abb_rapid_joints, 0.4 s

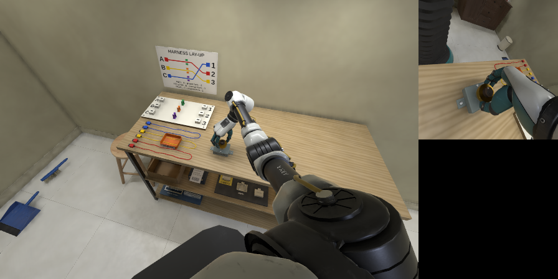R joints 41 28 51 58 -102 -97, 493 -385 66, 0 0 -100, 8 100 0, 44, tips 14 17 125, 25 76 126, 6 77 126, -10 43 56, -22 42 51. Torso joints 433. Base. Head -31 48. Camera 62 -45 713, 56 -34 -75, -52 -85 0
MoveAbsJ [40.5,28.2,51.2,57.6,-101.5,-97.5], vmax, fine, tool0;
g_MoveTo 44.5;
Set_thumb [13.5,16.9,124.5];
Set_index [24.5,76.0,125.9];
Set_middle [6.3,76.7,125.6];
Set_ring [-10.1,42.5,55.8];
Set_little [-21.9,41.6,50.7];
Set_torso [433.1];
Set_base [0.0,0.0,0.0];
Set_head [-31.3,48.4];

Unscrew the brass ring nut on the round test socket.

MoveAbsJ [19.3,34.3,80.7,61.2,-77.6,-50.7], vmax, fine, tool0;
g_MoveTo 52.1;
Set_thumb [13.7,13.8,124.5];
Set_index [24.5,80.3,125.9];
Set_middle [6.3,79.7,125.5];
Set_ring [-10.1,40.5,58.3];
Set_little [-21.4,39.6,52.7];
Set_base [-0.1,0.0,0.0];
Set_head [-31.2,48.5];
